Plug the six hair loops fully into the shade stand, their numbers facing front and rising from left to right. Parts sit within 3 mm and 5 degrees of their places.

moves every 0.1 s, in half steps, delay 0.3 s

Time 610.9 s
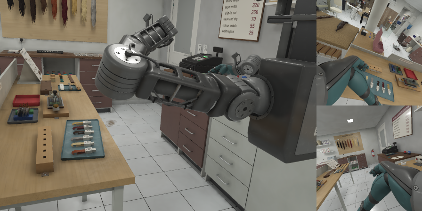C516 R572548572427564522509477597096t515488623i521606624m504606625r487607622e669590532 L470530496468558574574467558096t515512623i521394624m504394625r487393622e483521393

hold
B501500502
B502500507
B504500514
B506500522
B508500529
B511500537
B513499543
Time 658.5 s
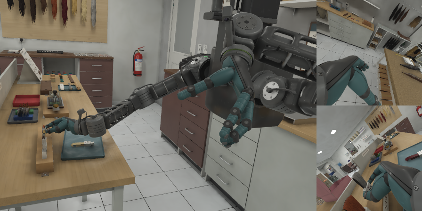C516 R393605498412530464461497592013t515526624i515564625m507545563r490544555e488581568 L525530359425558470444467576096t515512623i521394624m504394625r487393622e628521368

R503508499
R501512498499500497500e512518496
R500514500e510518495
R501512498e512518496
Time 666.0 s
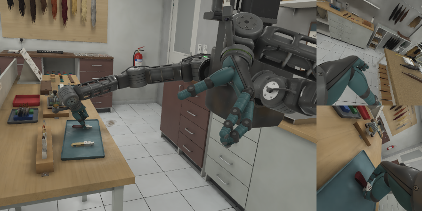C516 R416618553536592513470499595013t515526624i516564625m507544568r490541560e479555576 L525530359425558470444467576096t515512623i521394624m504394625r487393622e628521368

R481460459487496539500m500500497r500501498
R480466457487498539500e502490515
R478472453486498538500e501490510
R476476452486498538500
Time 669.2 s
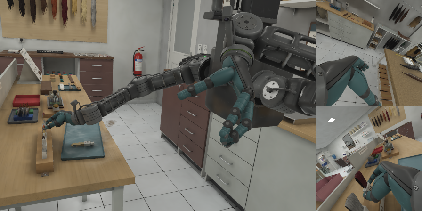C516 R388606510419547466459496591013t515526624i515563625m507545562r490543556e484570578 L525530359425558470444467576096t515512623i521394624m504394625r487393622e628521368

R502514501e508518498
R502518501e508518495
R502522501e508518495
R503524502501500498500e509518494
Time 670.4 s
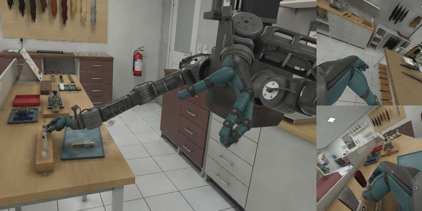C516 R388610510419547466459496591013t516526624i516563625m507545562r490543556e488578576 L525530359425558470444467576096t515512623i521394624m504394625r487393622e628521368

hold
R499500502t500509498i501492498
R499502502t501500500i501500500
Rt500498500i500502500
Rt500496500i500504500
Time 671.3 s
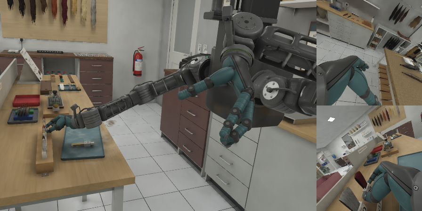C516 R388610510419549466459496591022t515520624i515569625m507545563r490542557e488578576 L525530359425558470444467576096t515512623i521394624m504394625r487393622e628521368

R541486507512504465500m499501505r500499505
R545486504512504462500t500501500
R549490500512504462500
R549492500512506462500m500500501
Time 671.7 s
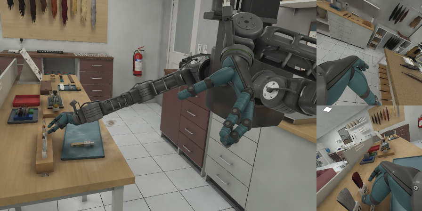C516 R394609512429564471461498592029t515516624i515576625m507544572r490540564e487576578 L525530359425558470444467576096t515512623i521394624m504394625r487393622e628521368

R549494498513506461500
R548494495512506462500
R549496493512504462500
R549502493512504462500
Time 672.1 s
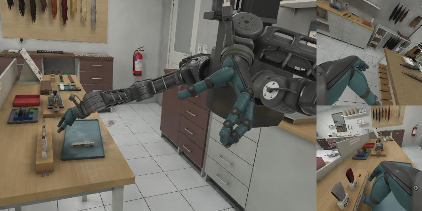C516 R405607512450584481465500594029t515517624i515577625m506544574r490540566e486574576 L525530359425558470444467576096t515512623i521394624m504394625r487393622e628521368

R547504489513504461500e487486468
R546504487512506462500e479464473
R546506487512504462500e468428480
R544510490512506462500e467412482
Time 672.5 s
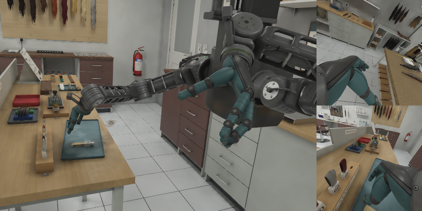C516 R415608511470595488467501594029t515517624i515577625m506544574r490540566e484573570 L525530359425558470444467576096t515512623i521394624m504394625r487393622e628521368

R540514492513506461500e474420474
R538520488511506460500e482442461
R531524489510506461500e488456452
R520526491512506462500e495470445
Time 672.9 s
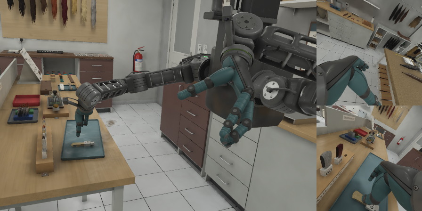C516 R425610510494600498471500596029t515517624i515577625m506544574r490540566e478558566 L525530359425558470444467576096t515512623i521394624m504394625r487393622e628521368

R510524495510504466500e497478444
R503518495509502470500e502486444
R499512497506502480500e502488459
R499506497503502488500e503492473
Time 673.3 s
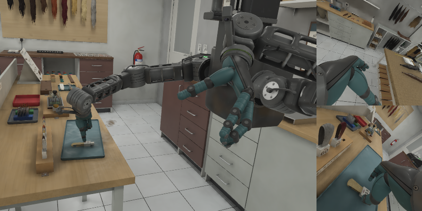C516 R430615508520598505475500597029t515517624i515577625m506544574r490540566e477551555 L525530359425558470444467576096t515512623i521394624m504394625r487393622e628521368

R500502500501502494500
hold
hold
hold
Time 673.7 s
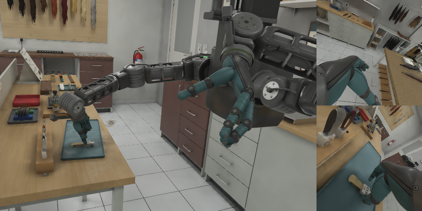C516 R431617508531595508476499597029t515517624i515577625m506544574r490540566e477550549 L525530359425558470444467576096t515512623i521394624m504394625r487393622e628521368

R500504500t500505500i500496500
R501510498500498500500e499496494
R501516498t500505500i500496500e500494493
R501516498501500498500t500504500i500496500e502496489
R501514498t500504500e502498489
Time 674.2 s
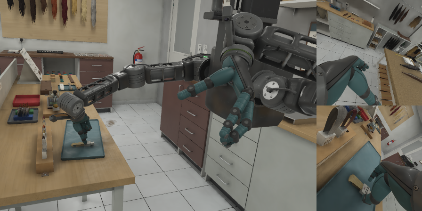C516 R431617508531595508476499597024t515520624i516574625m506544574r490540566e477550548 L525530359425558470444467576096t515512623i521394624m504394625r487393622e628521368

R501512498t500504500i500496500e501498491
R500508500t500504500i500496500e501496498
Rt499504500i499496500e499494497
R500502500t499504500i499496500
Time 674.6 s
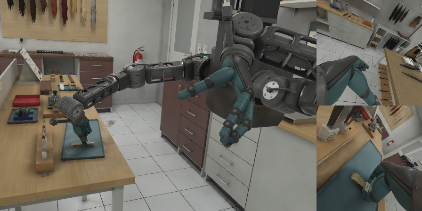C516 R431620507532594509476499597017t515525624i516570625m506544574r490540566e477549546 L525530359425558470444467576096t515512623i521394624m504394625r487393622e628521368

Rt500501500i500499500
Rt501506498i501494498m500500499r500500499
Rt502512497i502488497m500500497r500500497
Rt502515496i502485496
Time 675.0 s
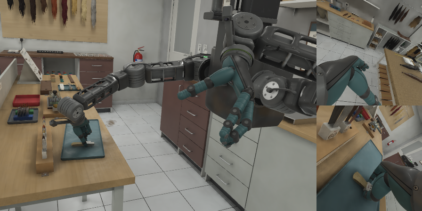C516 R431621508532594509476499597013t515528624i515567625m506544574r490540565e477548546 L525530359425558470444467576096t515512623i521394624m504394625r487393622e628521368

R500498500499498502500m500500497r500500497
R502494501497498508500t502515496i502485496m500500497r500500497
R498482503494498517500m500500497
R494466506490498527500m500500497r500501497
R485454509489498533500
R477452514488498535500m500500497r500501497
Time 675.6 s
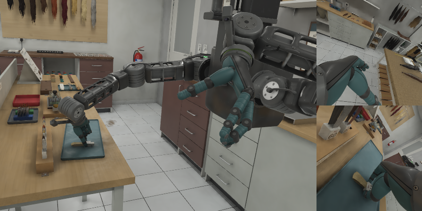C516 R431620508528596508475499597012t515528624i516566625m506544569r490540561e476547550 L525530359425558470444467576096t515512623i521394624m504394625r487393622e628521368

R468456518487498536500
R462462519486498538500m500500497r500501498e499468554
R457466520487498539500
R454472521487498539500
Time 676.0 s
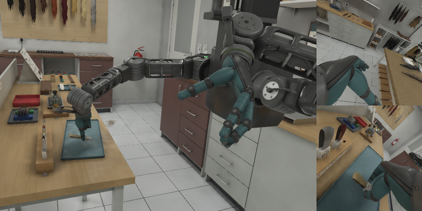C516 R427612509506600500473501596012t515528624i516566625m506544566r490541558e475540562 L525530359425558470444467576096t515512623i521394624m504394625r487393622e628521368

R453478522487496539500t501516496m500501499r500501499
R453482522487496539500
R451484521488498538500
R448486522488498538500
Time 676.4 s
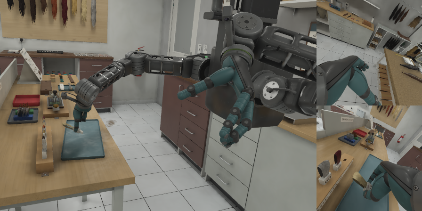C516 R416605514476596490471503596012t515528624i516566625m506544564r490542556e476536572 L525530359425558470444467576096t515512623i521394624m504394625r487393622e628521368

R448490522487498539500
R448494522487496539500e506504528
R447496521487496539500
R446498518487496539500e506526520
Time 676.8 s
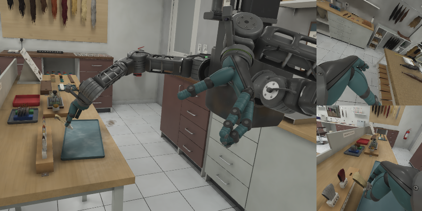C516 R406602517455587482468503595012t515528624i516566625m506545563r490543555e478537579 L525530359425558470444467576096t515512623i521394624m504394625r487393622e628521368

R446506518487498539500e507548519
R447512516487498539500e510560518
R449514513487498539500e517588515
R457520508487496539500e528618515
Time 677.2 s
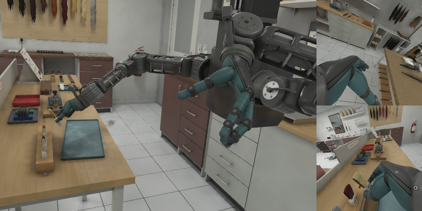C516 R395601520434570473465503594012t515528624i516566625m506545563r490543555e479542583 L525530359425558470444467576096t515512623i521394624m504394625r487393622e628521368

R468524506488496538500e536630506
R480524502489498536500e543624496
R489516503492500528500e541602491
R496512502493500519500e535570493
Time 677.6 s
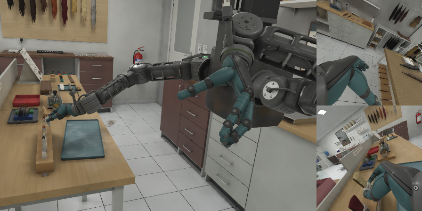C516 R384603522419548466462502593012t515528624i516566625m506545563r490543555e484562586 L525530359425558470444467576096t515512623i521394624m504394625r487393622e628521368

R498506503495500511500e520540494
hold
hold
hold
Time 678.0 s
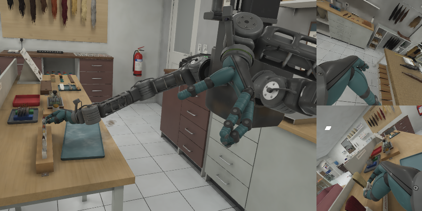C516 R382605522413532463461501592012t515528624i516566625m506545563r490543555e490577584 L525530359425558470444467576096t515512623i521394624m504394625r487393622e628521368

hold
R502500497499500497500
R503502495e505510496
R503506495499500497500e509516494
R504512498e509518494
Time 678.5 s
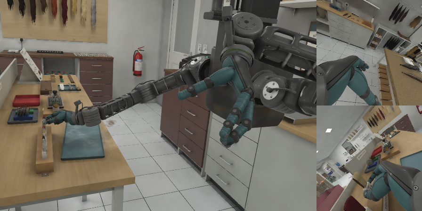C516 R382605522412531463461501592012t515528624i516566625m506545563r490543555e490578584 L525530359425558470444467576096t515512623i521394624m504394625r487393622e628521368

R503516499e509516494
R502516501e509518494
R502514501
hold
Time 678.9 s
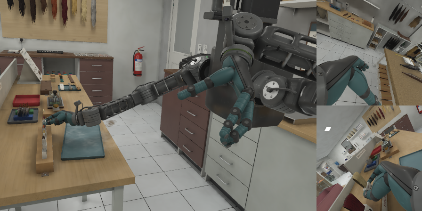C516 R383607521413532463461502592012t515528624i516566625m506545563r490543555e492581583 L525530359425558470444467576096t515512623i521394624m504394625r487393622e628521368

hold
hold
R503512499
R503518499t500516495i502484495e509514494
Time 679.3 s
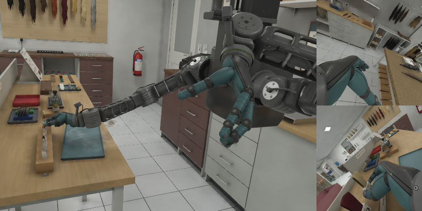C516 R383608522413531463462502592012t516528624i516566625m506545563r490543555e493582582 L525530359425558470444467576096t515512623i521394624m504394625r487393622e628521368

R504526498e511520490
R504528498e512522489
R506524499e510518492
Re509514494
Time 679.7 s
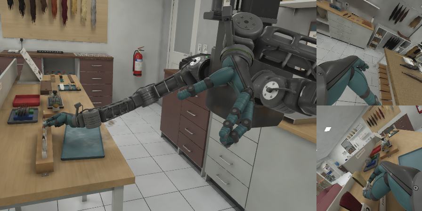C516 R383609522412531463462502592012t518529624i516566625m506545563r490543555e494584582 L525530359425558470444467576096t515512623i521394624m504394625r487393622e628521368

R501506498
R500496500t497516495e505508496
R498494499e503506495
hold
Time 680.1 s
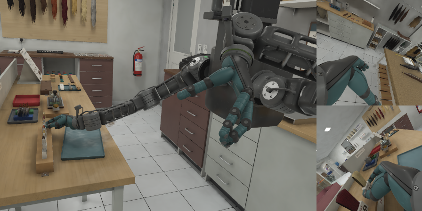C516 R383611522412531463462502592012t518529624i516566625m506545563r490543555e495587581 L525530359425558470444467576096t515512623i521394624m504394625r487393622e628521368

hold
hold
R500498500
R500496500e505508496
